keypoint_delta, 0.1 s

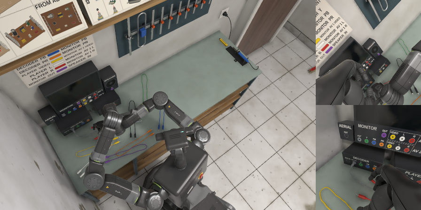R -302 1493 524, -40 87 -29, -58 1 82, 49, tips 15 2 124, 15 88 123, 6 43 74, -10 41 66, -22 39 60. L -159 1177 512, 0 100 0, 35 0 -94, 8, tips 18 -30 106, 18 -63 107, 6 -44 74, -10 -40 66, -22 -39 60. Base. Camera 1604, 6 89 45, 100 -6 0

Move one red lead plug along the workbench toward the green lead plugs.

R493548510491499511508499488t501512486i501490485m500501501r500500500l500500500 L500500500502500496499500504t500500500i500500500m500500500r500500501l500500500 B500500500
